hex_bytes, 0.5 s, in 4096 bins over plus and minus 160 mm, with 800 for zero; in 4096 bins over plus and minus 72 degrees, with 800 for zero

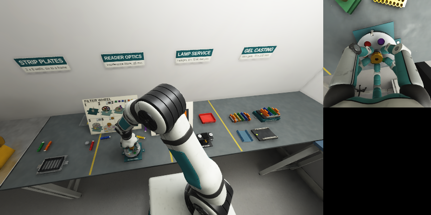R -209 759 360, 0 100 0, 53 0 -85, 38, tips 0 -27 147, 26 -8 146, 16 22 147, -16 22 147, -26 -9 146. Base. Head -8 45. Camera 1686, 0 71 71, 100 0 0

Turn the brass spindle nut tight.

7FD80280E7FB802719D5B80083D8077D18137F67C27B47F48297CB7FE83381B7FF800800800800800
